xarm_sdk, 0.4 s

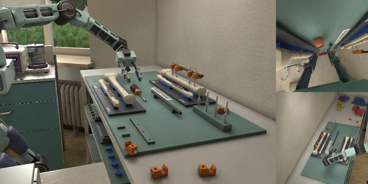R 614 39 78, -3 -91 -42, 100 -4 0, 43. Base. Camera 244 -1044 357, 32 90 -29, 94 -34 0
arm.set_servo_cartesian([613.5, 39.2, 77.6, 179.8, 65.0, 87.8])
arm.set_gripper_position(263)
base.move(0.0, 0.0, 0.0)

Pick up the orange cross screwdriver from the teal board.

arm.set_servo_cartesian([613.2, 35.3, 39.5, 179.9, 64.9, 87.8])
base.move(0.1, -0.2, 0.0)
